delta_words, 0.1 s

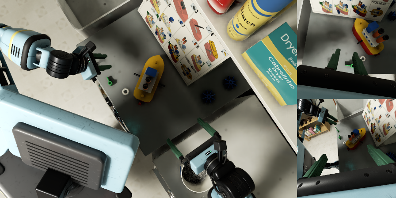R 115 752 -45, -51 60 62, 83 17 53, 110. L -167 901 216, 54 81 23, 40 -1 -91, 34. Base. Camera 1069, 0 100 8, 100 0 0

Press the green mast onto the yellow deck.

R right 0 L left 34 away 10 cw 9 B500500500
